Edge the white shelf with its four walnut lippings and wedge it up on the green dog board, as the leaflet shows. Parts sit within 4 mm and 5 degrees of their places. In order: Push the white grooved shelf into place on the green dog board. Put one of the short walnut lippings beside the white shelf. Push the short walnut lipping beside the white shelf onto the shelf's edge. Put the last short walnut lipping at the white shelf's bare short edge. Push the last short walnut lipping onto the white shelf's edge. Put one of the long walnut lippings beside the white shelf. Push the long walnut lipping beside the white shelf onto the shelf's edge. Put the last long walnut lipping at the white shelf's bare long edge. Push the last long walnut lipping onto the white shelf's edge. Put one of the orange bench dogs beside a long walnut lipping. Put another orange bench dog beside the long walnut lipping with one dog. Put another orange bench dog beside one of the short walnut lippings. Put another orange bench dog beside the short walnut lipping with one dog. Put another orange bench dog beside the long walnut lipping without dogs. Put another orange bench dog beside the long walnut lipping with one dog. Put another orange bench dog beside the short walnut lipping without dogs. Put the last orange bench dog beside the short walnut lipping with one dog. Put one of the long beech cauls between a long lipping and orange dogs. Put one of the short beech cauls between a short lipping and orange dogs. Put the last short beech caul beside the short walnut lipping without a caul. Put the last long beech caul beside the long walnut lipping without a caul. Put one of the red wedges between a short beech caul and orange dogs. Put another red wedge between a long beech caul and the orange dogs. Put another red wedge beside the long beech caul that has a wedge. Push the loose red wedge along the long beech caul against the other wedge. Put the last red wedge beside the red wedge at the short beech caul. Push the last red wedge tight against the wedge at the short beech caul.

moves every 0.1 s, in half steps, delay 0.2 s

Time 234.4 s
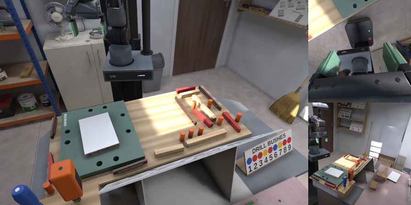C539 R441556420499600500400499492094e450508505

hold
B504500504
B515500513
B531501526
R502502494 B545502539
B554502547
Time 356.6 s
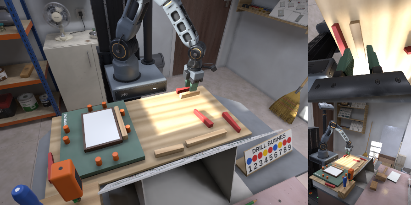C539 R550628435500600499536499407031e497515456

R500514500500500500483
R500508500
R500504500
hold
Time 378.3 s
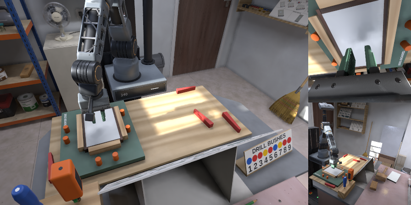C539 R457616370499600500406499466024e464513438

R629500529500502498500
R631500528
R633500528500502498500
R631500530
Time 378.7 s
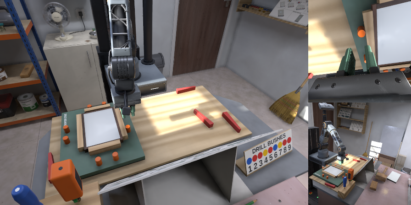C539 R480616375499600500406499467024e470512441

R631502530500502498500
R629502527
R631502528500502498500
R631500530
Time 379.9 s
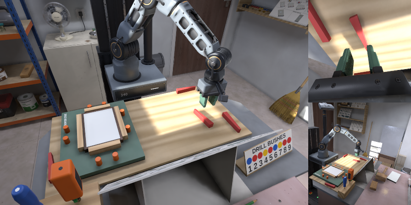C539 R565617394499600500404499471032e507527438

R567536513
R534534505
R510520501
R502508499500502498500
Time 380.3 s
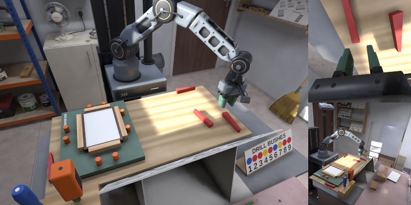C539 R583624398499600500404499472032e517537437

hold
R500500500
R500502500
R500516500
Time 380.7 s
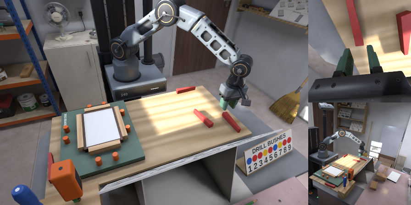C539 R583625398500600500404500472032e518537437

R500532500
R500544500
R500548500
R498538500
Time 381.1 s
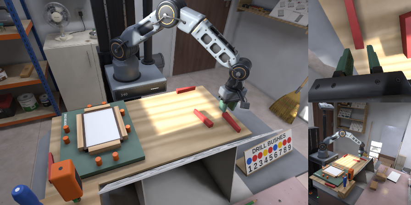C539 R584631398500600500404500472032e519540436

R498524500500500500482
R500510500
hold
R500502500
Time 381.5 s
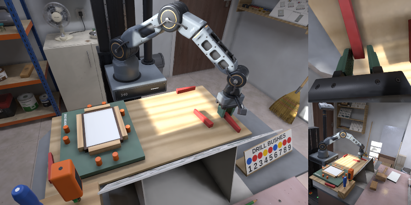C539 R583637398500600500404500472029e521542435

hold
hold
R498482500500498500493
R494460499500498500504
R476434490500492500500
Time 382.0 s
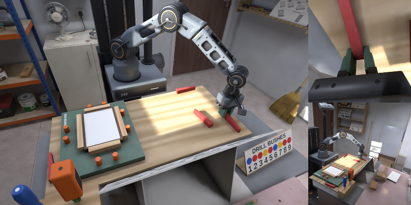C539 R583637398500600500404500472020e521542435

R454420478500484500500
R427424465500474500500
R402438454500466500500
R389458449500462500500
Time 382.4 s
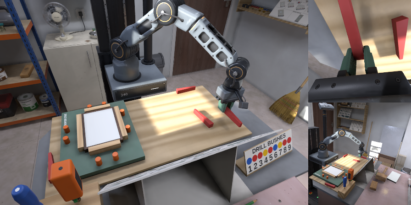C539 R577623395500600500407500464020e512532437

R383472447500460500500
R380484444500458502500
R380492444500458502500
R380498444500458502500
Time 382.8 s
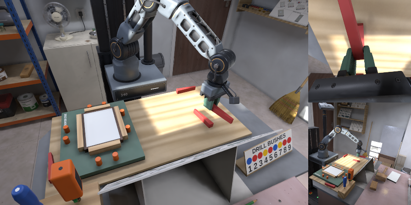C539 R554615384501600500420501440020e498523436

R380500444500458502500
R378500444500458502500
R379500442500458500500
R379500442498458500500
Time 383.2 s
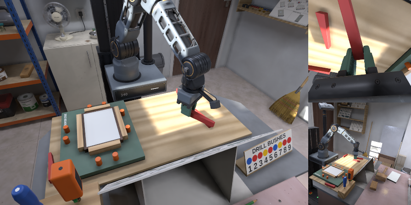C539 R532614374500600500438500421020e489520434

R381500442498458501500
R380500444500458502500
R378502444500456502500
R379502442500456502500
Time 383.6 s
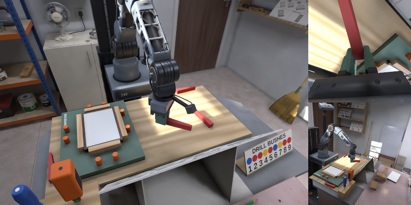C539 R507614363500600500464500407020e480519431

R379502442498458501500
R381504442498458500500
R380506444500458500500
R378510444500458502500
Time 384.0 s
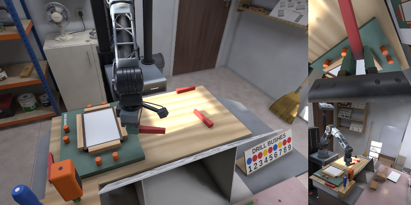C539 R479614350500600500498500400020e469522423

R380516444500460502500
R391524449498462501500
R408532456498468501500
R442534470500480502500
